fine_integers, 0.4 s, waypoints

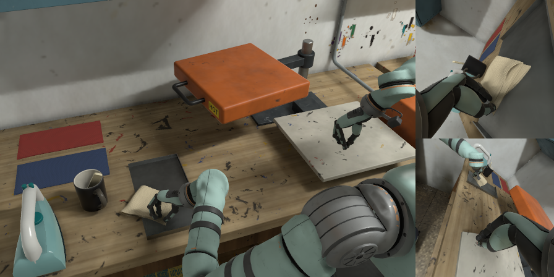R 386 -45 178, -6 -8 -99, 57 82 -11, 0, tips 9 36 104, 18 40 105, 3 43 105. L 441 459 20, 1 34 -94, -62 -73 -27, 9, tips 13 -26 105, 17 -44 104, 4 -52 105. Camera -271 556 832, 75 -24 -61, -32 -95 -1
38569,-4493,17759,-9263,-29601,1554,0,947,3624,10357,1831,4049,10500,275,4325,10519,44075,45945,1992,-26519,9283,1475,929,1349,-2611,10466,1730,-4438,10448,361,-5161,10492

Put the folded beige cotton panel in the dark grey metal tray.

38591,-4460,17745,-9265,-29601,1559,0,966,3959,10296,1781,3954,10411,320,4171,10474,44052,45956,2509,-26261,9148,1329,1014,1429,-2425,10512,1730,-4212,10335,363,-5169,10489
